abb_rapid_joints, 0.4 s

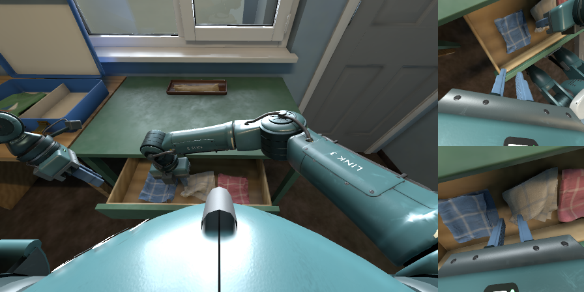R joints 74 -15 -102 69 -102 84 -93, 365 138 697, 0 -11 -99, 1 -99 11, 26. L joints 105 93 -116 118 107 -74 -18, 318 348 809, -4 -39 -92, -61 -72 33, 22. Torso joints 283. Base. Head 0 50. Camera 107 0 1207, 65 0 -76, 0 -100 0
T_ROB_R: MoveAbsJ [74.3,-15.2,-102.4,69.3,-101.7,83.6,-92.9], vmax, fine, tool0;
T_ROB_R: g_MoveTo 26.3;
T_ROB_L: MoveAbsJ [105.2,93.5,-115.9,118.5,106.8,-74.1,-17.7], vmax, fine, tool0;
T_ROB_L: g_MoveTo 21.8;
Set_torso [283.0];
Set_base [0.0,0.0,0.0];
Set_head [0.1,49.8];

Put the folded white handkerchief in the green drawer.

T_ROB_R: MoveAbsJ [78.8,-9.7,-97.6,79.1,-99.8,84.0,-90.2], vmax, fine, tool0;
